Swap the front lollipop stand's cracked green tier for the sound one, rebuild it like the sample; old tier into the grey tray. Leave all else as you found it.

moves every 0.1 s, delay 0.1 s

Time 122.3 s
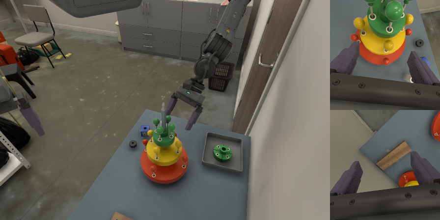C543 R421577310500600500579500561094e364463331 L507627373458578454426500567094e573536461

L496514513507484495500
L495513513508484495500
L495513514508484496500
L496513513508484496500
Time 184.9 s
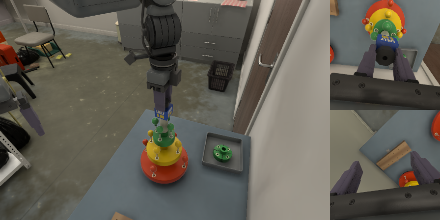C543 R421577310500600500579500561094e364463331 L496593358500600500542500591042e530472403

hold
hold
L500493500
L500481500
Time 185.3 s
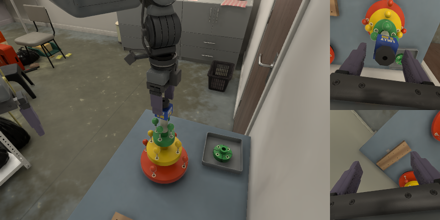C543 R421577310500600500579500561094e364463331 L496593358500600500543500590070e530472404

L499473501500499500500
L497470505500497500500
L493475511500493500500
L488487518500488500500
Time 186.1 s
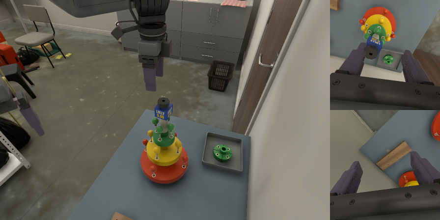C543 R421577310500600500579500561094e364463331 L489579369500600499520501598070e532463410

L482499527501483500500
L483499525500484500500e497498499
L485499521500487500500
L490500515500490500500
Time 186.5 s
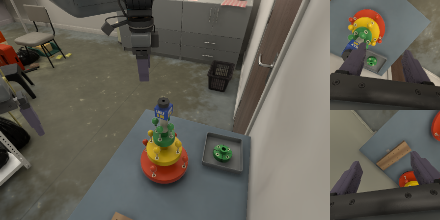C543 R421577310500600500579500561094e364463331 L481578380500600500495500600070e532463410

L495500508500494500500
L498500503
hold
hold
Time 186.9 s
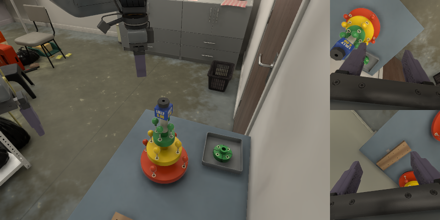C543 R421577310500600500579500561094e364463331 L478578385500600500485500599070e532463410

hold
hold
hold
hold
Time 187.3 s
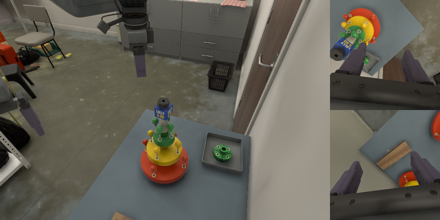C543 R421577310500600500579500561094e364463331 L478578385500600500485500599070e532463410

hold
hold
hold
hold
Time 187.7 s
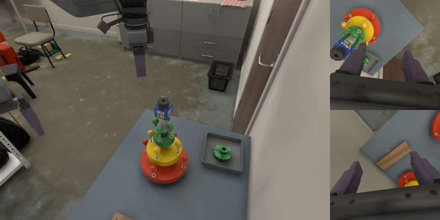C543 R421577310500600500579500561094e364463331 L478578385500600500485500599070e532463410

done
